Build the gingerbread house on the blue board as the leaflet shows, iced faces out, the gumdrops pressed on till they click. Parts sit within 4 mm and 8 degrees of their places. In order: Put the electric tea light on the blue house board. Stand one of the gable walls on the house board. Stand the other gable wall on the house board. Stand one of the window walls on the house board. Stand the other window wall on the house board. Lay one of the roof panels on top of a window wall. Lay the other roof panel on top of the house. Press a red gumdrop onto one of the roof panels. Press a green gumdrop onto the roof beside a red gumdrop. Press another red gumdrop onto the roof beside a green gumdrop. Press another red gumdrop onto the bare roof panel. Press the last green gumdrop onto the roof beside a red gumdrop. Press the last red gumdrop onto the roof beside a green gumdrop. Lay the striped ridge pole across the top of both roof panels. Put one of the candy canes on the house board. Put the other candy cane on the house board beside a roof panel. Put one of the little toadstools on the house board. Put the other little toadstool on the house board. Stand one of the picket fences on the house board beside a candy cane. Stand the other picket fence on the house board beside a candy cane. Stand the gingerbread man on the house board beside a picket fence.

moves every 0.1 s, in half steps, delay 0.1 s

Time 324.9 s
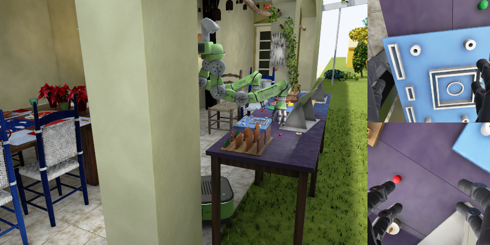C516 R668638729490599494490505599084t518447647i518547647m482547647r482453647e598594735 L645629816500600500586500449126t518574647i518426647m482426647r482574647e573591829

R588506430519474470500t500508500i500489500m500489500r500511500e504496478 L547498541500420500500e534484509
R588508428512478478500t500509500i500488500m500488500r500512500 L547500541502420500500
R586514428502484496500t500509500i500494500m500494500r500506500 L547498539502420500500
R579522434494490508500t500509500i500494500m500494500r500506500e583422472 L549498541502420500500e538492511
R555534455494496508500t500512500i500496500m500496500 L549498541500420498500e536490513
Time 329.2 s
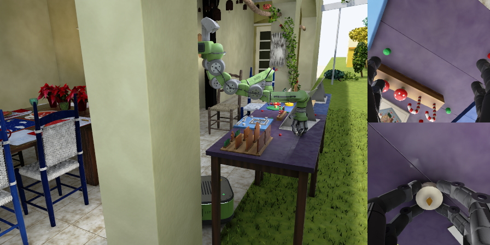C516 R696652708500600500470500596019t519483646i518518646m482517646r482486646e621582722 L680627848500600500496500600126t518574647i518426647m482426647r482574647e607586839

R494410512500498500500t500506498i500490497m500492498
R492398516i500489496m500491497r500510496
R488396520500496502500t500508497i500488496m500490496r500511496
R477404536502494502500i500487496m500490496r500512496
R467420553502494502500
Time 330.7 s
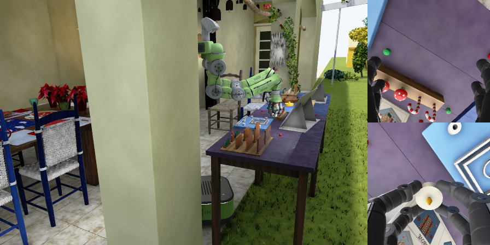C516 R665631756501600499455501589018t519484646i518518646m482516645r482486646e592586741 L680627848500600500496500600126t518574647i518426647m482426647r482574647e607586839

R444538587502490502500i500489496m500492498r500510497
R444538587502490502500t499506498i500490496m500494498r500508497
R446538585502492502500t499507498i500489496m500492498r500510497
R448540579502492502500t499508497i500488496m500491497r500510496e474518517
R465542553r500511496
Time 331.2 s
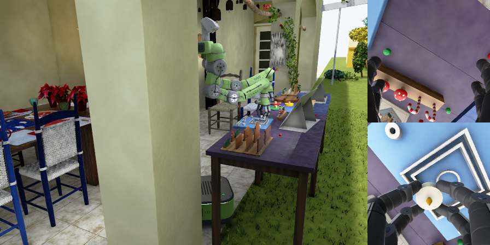C516 R650640778500600499448501585019t518483646i518518646m482516646r482486646e582594746 L680627848500600500496500600126t518574647i518426647m482426647r482574647e607586839

R483544526t500508497
R496530508i500487495m500490496
Rt500505498i500491497m500494498r500507497
hold
hold
hold
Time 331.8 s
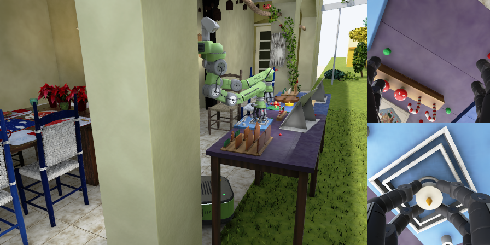C516 R646647784500600500446500584019t519483646i518518646m482516646r482486646e579597747 L680627848500600500496500600126t518574647i518426647m482426647r482574647e607586839

hold
R502504496498500500500
R500506494
R498508496
R500510496
R502512498
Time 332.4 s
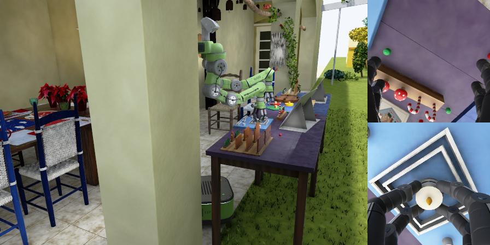C516 R646648784500600499446501584019t519483646i518518646m482516646r482486646e579598747 L680627848500600500496500600126t518574647i518426647m482426647r482574647e607586839

R502510498
R502508498
hold
hold
hold
hold
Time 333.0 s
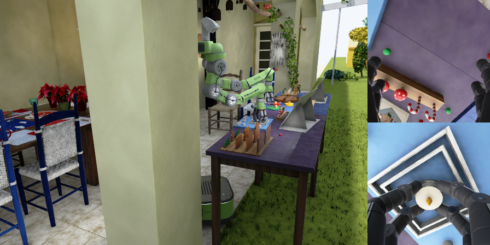C516 R646649784500600499446501584019t519483646i518518646m482516646r482486646e579598747 L680627848500600500496500600126t518574647i518426647m482426647r482574647e607586839

Rt500504499i500493498m500496499r500505498 L478502498
R502500498t500501500i500498500m500499500r500502500 L454502497
R502500498498500500500t500499500i500501500m500501500r500499500 L440500495
Rt500499500i500501500m500501500r500499500 L444500495
Rt500498500i500502500m500502500r500498500 L466500497
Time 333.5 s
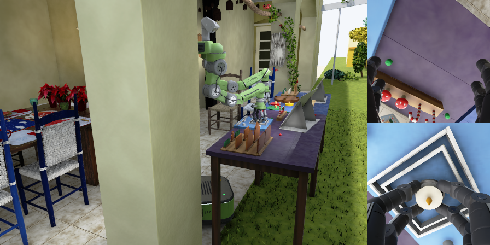C516 R646649784500600498446501584021t519482646i518519647m482517646r482485646e579598747 L671626848501600500496500600126t518574647i518426647m482426647r482574647e599588839

Rt500498500i500502500m500503500r500497500e502502502 L488502498e484484502
Rt500494500i500506500m500506500r500492500
R502498498t500491500i500509500m500511500r500486500
R500484498i500507500m500509500r500489500
R500466498r500494500
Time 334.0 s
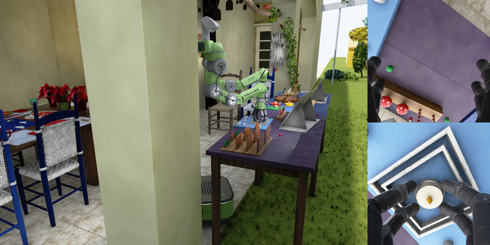C516 R646649783500600498446501584036t519474647i518526647m482525646r482475646e579598748 L668627848500600500496500600126t518574647i518426647m482426647r482574647e595587838

R502446498
R502432498
R502436498
R502452500
R502476498
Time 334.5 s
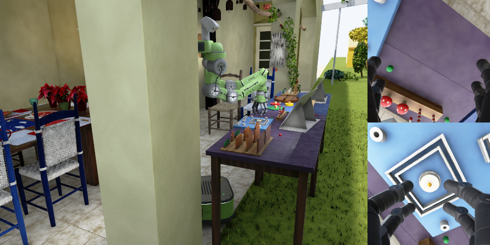C516 R646634783500600499446502584041t519472646i518529647m482529646r482471646e580592748 L667627848500600500496500600126t518574647i518426647m482426647r482574647e595587838

R502492498
R502500498
hold
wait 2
B499501497
B497503487
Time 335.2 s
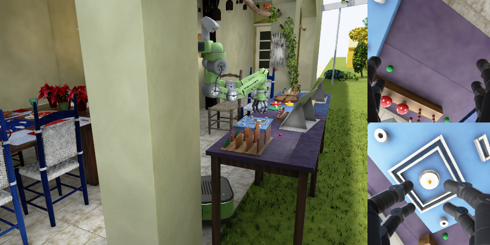C516 R646632784500600498446501584041t519472646i518529647m482529646r482471646e581590748 L667627848500600500496500600126t518574647i518426647m482426647r482574647e595587838

B493507471
B490512456
B486516444
B483518434
B481520427
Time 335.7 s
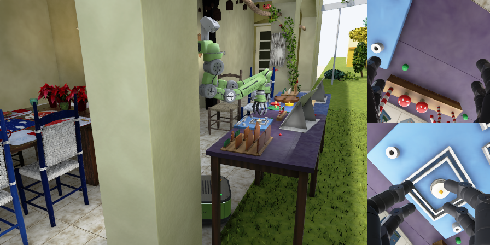C516 R643633774499600499456501590041t519472646i518529647m482529646r482471646e573590748 L672627835500600500507500600126t518574647i518426647m482426647r482574647e597587836

B481521423
B482521423
B483520426
B485518434
B487515444
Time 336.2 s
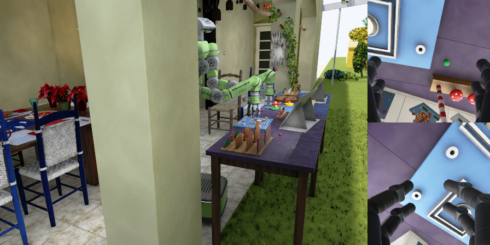C516 R627632757499600499482501598041t519472646i518529647m482529646r482471646e553590749 L671627808500600500534500594126t518574647i518426647m482426647r482574647e600587828

B490512456
B493508469
B497504485
hold
hold
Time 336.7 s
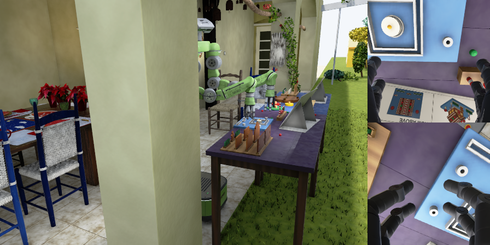C516 R617632750499600499496501600041t519472646i518529647m482529646r482471646e544590752 L668627795500600500546500589126t518574647i518426647m482426647r482574647e601587823

hold
hold
hold
R496494488500514500500t500504500i500495500m500496500r500504500 L496498520
R499492472500530500500t500505500r500505500 L497498542
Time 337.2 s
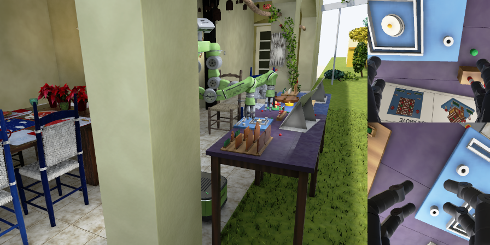C516 R618632750499600499496501600041t519472646i518529647m482529646r482471646e544590752 L669627794500600500546500589126t518574647i518426647m482426647r482574647e600587823

R499488452500550498500i500495500e506502492 L498498570e485492530
R499484440500566498500t500503500i500496500m500496500r500504500 L498498592
R498478432500574498500i500497500m500498500 L496498604
R498476430498578500500t500505499i500492498m500493499r500508498 L496500608
R498476430498578500500t499500500i500499500m500501500r500501500 L498498608
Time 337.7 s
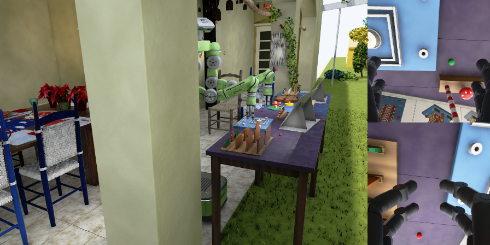C516 R618629737500600499541501591029t519477646i518522647m482524646r482477646e545590748 L668627813500600499546501589126t518574647i518426647m482426647r482574647e596586831

R498474430500578500500i500501500m500499500 L498498608
R498474430500576498500t500498501m500501501 L498498608
R498472430498576498500 L498498608
R498472432498576500500 L496498608
R498476432500578500500 L496498608
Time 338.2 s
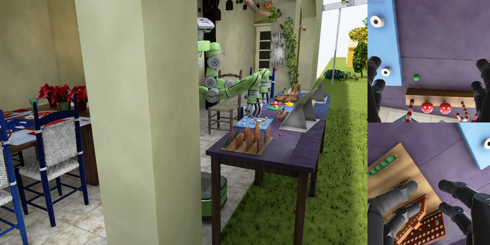C516 R618622719500600499590500544028t518478647i518522646m482522646r482479646e549588742 L668627841500600499546501589126t518574647i518426647m482426647r482574647e594586841

R498482430500578500500 L496498606
R498490428500578498500 L498498602
R500500428498576498500 L498498580
R498512432498570500500 L497498556
R497526452500550500500 L497496528
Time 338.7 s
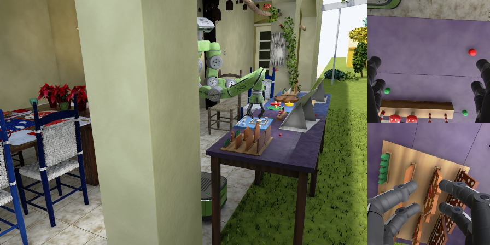C516 R618619701500600500597501475028t519478647i518522646m482522647r482479646e554584733 L667627867500600499546501589126t518574647i518426647m482426647r482574647e595584849

R497536472500528498500 L498496510
R496526490498512498500
hold
hold
hold
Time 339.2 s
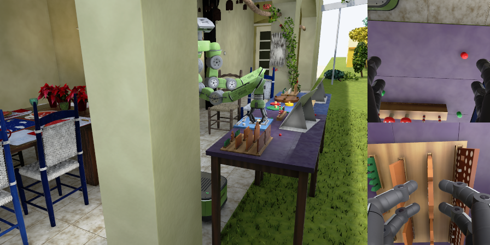C516 R618625694500600500587500451028t519478647i518522646m482522647r482479646e555590730 L667626870500600500546500589126t518574647i518426647m482426647r482574647e595584850

R498500500
hold
L496496500
hold
hold
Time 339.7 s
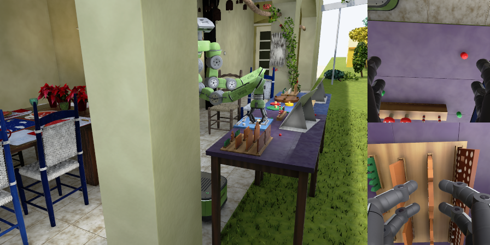C516 R618625694500600500588500452028t519478647i518522646m482522647r482479646e555590730 L667626871500600500546500589126t518574647i518426647m482426647r482574647e595584850

hold
R498514496t500504500i500498500m500497500r500502500
R500530492t500506500i500496500m500495500r500504500
R500538492t500506500m500495500
R498534496t500506500i500496500m500495500r500504500
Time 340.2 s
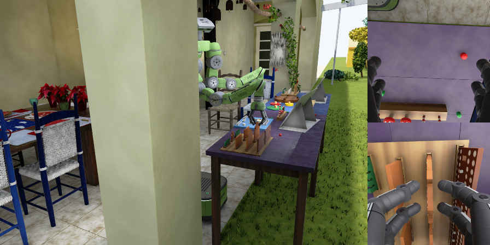C516 R618628693499600500588500452024t519481647i518520646m482520647r482480646e556592729 L667626871500600500546500589126t518574647i518426647m482426647r482574647e595584850

R496520500t500506500i500496500m500495500r500504500
R496506500t500506500i500496500m500495500r500504500
Rt500506500i500496500m500495500r500504500
Rt500506500i500496500m500495500r500504500
Rt500506500i500496500m500495500r500504500
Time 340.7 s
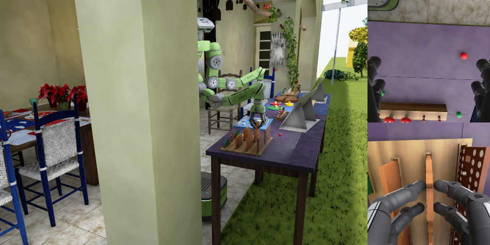C516 R618633693500600500588500452008t519490647i518514646m482513647r482486646e555596730 L667626871500600500546500589126t518574647i518426647m482426647r482574647e595584850

Rt500501499i500495500m500500499r500505500
Rt500500499i500501500m500500499r500505500
Ri500501500r500505500
Rt500503499i500497499m500497499r500501499
Rt500509497i500488496m500488496r500509496
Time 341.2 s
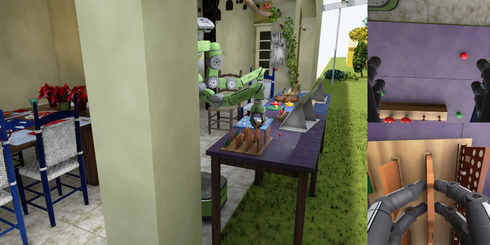C516 R618633693500600500588500452007t519491647i518514647m482513647r482491647e555595730 L667626871500600500546500589126t518574647i518426647m482426647r482574647e595584850

Rt500514493i500479491m500480491r500517491
Rt500517491i500476488m500476488r500522488
R498496500m500478489
R496494502
Rm500478489
Rr500520489
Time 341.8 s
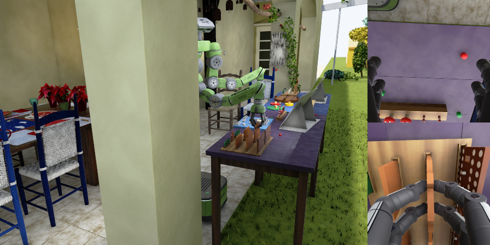C516 R618633693500600500588500452002t519493646i518511646m482511646r482493646e555595730 L667626871500600500546500589126t518574647i518426647m482426647r482574647e595584850

hold
hold
R496478500
R498460504500494500500
R508456522502474500500
R517466544502452500500
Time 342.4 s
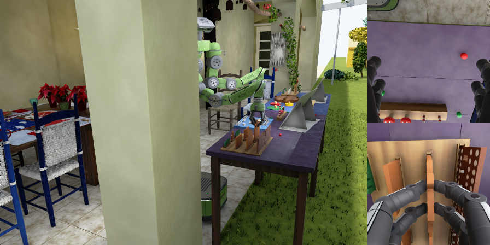C516 R618629693500600500588500453002t519493646i518511646m482511646r482492646e555593730 L667626871500600500546500589126t518574647i518426647m482426647r482574647e595583850

R527478561502434500500
R530488569502424500500
R532494571502420498500
R532494571502420498500
R532494571502420498500
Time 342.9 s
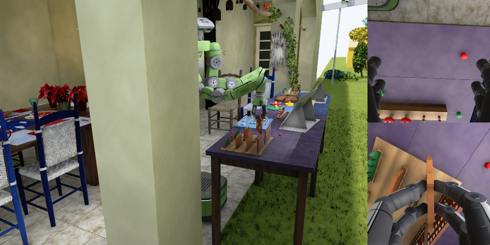C516 R625624708500600501600500509002t519493646i518511646m482511646r482492646e558587735 L667626871500600500546500589126t518574647i518426647m482426647r482574647e595584850

R532492571500420498500
R532492571500422498500
R530494571502422498500
R530494569502420496500
R532492571502420496500
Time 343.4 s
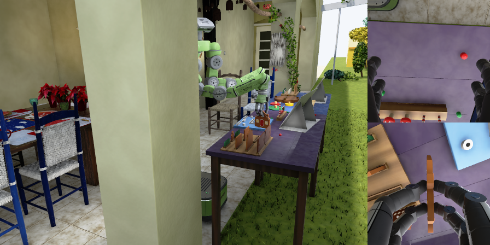C516 R634623727500600501570499572002t519493646i518511646m482511646r482492646e562583742 L667626871500600500546500589126t518574647i518426647m482426647r482574647e595584850

R532492571502420496500
R530494571502420496500
R530494569500420496500
R530492571500422496500
R530492571500422496500
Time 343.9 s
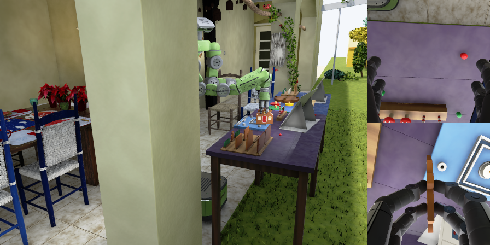C516 R642622743501600503511497599002t519493646i518511646m482511646r482492646e568579749 L667626871500600500546500589126t518574647i518426647m482426647r482574647e595584850

R530492571500420496500
R532494571500420494500
R532492569502422494500
R530496569502422494500
R529500565500426494500
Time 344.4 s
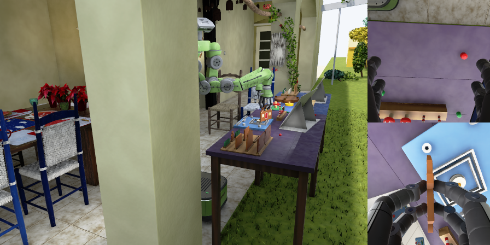C516 R651620762501600503444498583002t519493646i518511646m482511646r482492646e575573757 L667626871500600500546500589126t518574647i518426647m482426647r482574647e595584850

R519518548500446496500r500519490
R511530528500468496500
R502524508500486498500
R498506500
hold
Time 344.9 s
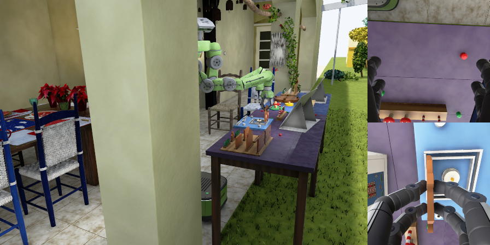C516 R657625775502600504411500546002t519493646i518511646m482511646r482492646e579571762 L667626871500600500546500589126t518574647i518426647m482426647r482574647e595584850

hold
R498500498502500498500
R496504498504498500500
R496508496504498500500
R496508496
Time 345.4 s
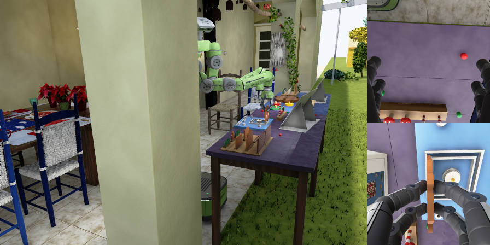C516 R657625775502600505411500545002t519493646i518511646m482511646r482492646e579572761 L667626871500600500546500589126t518574647i518426647m482426647r482574647e595584850

R496510496502500500500
R494508496
R494504494
R494502496498500500500
R498504500496500502500
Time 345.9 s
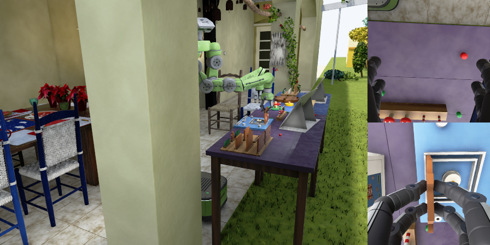C516 R657628774502600507411499545002t519493646i518511646m482511646r482492646e579574760 L667626871500600500546500589126t518574647i518426647m482426647r482574647e595583850

R498506502494500502500
R500508504494500502500
R500510504496500502500
R500508504496500502500
hold
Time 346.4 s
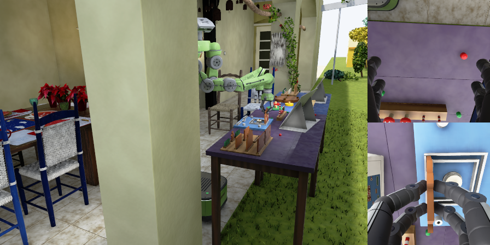C516 R657630774500600503411499545002t519493646i518511646m482511646r482492646e580573762 L667626871500600500546500589126t518574647i518426647m482426647r482574647e595584850

hold
Ri500478489m500479490r500518492
Rt500508497i500489496m500490496r500509497
Rt500499500i500500501m500500501r500501500
Ri500501500m500501500r500499500
R496494498t500499499i500502499m500501499r500499499
R496476498t500498499i500502499m500502499r500498499
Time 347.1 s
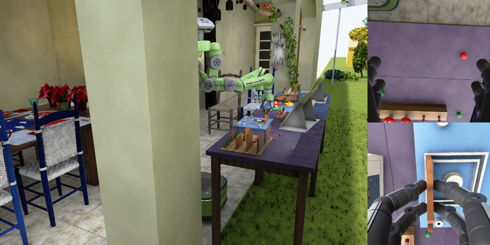C516 R657630775500600502411499545006t519491647i518513647m482512647r482491647e581572762 L667626871500600500546500589126t518574647i518426647m482426647r482574647e595583850

R496454498t500497499i500503499m500503499r500497499
R492426492t500489500i500508500m500509500r500490500
R488406484t500489500i500509500m500510500r500489500
R485390476i500506501m500507501r500491501
R481386468m500502501
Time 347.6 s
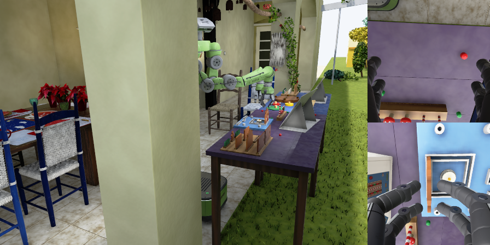C516 R656614773500600502411500545025t519480646i518521646m482521646r482481646e580567762 L667626871500600500546500589126t518574647i518426647m482426647r482574647e595583850

R473394449
R463408433
R454438413500502502500
R446464399e463488455
R442490391e461506455
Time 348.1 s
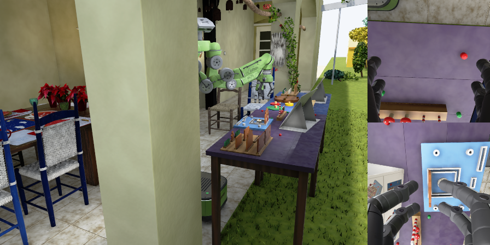C516 R648592756501600502411500546028t519479646i518522647m482522647r482479646e575553755 L667626871500600500546500589126t518574647i518426647m482426647r482574647e595583850

R442506391e459514455
R442520391e463522457 Le502498500
R442526391498502502500
R442528391
R442530393
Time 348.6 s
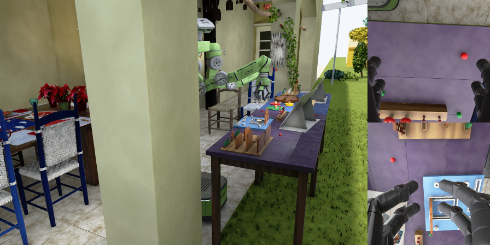C516 R634595729501600502411500546028t519479646i518522647m482522647r482479646e563558744 L667626871500600500546500589126t518574647i518426647m482426647r482574647e595583850

R442532393498500502500
R442532393
R444530393
R444530393498502502500
R444530395
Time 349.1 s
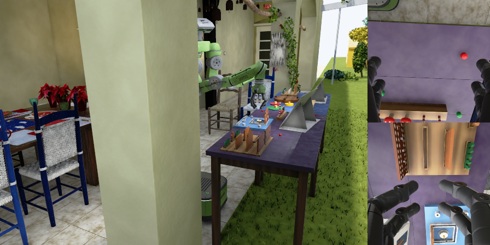C516 R621603701500600501411500546028t519479646i518522647m482522647r482479646e555563734 L667626871500600500546500589126t518574647i518426647m482426647r482574647e595583850

R444530397
R442530395
R444530395
R444530395498502498500
R444532397
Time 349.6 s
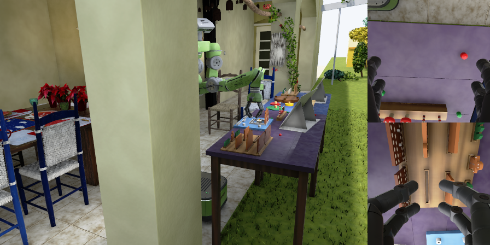C516 R607611674500600501412499547028t519479646i518522647m482522647r482479646e551567723 L667626871500600500546500589126t518574647i518426647m482426647r482574647e595583850

R446538401
R452542409
R467548437
R483548470
R494532492
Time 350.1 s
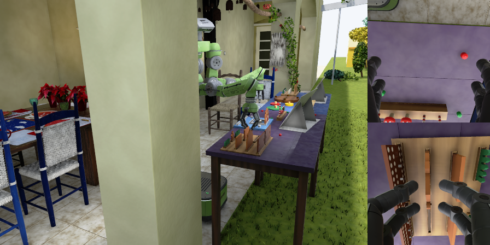C516 R596622652500600501412499548028t519479646i518522647m482522647r482479646e548571712 L667626870500600500546500589126t518574647i518426647m482426647r482574647e595583850

hold
R498500504498500500500
hold
hold
R500514498t500502500i500496499m500496499r500502500
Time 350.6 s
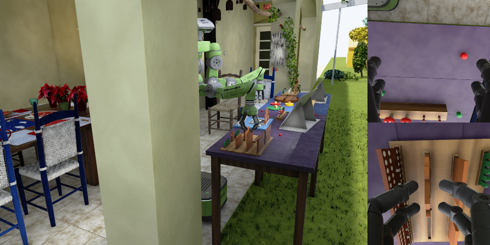C516 R596625652500600500412500548028t519479646i518522647m482522647r482479646e548573712 L667626871500600500546500589126t518574647i518426647m482426647r482574647e595583850

R500530498t500504500i500494499m500494499r500505500
R498538500i500494500m500494500
R498534500t500504500i500495500m500495500r500505500
R498522502t500504500i500496500m500496500r500505500
Ri500495500m500495500r500505500
